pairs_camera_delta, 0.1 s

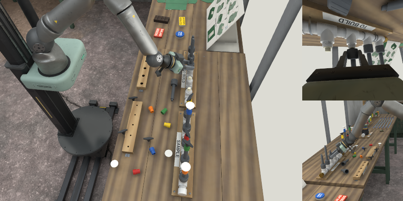R 194 -178 1168, 80 4 60, -37 -75 55, 33. Camera 959, -5 -58 -81

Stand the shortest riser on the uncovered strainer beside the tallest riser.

position x=+0 y=+4 z=+6 grip=-33
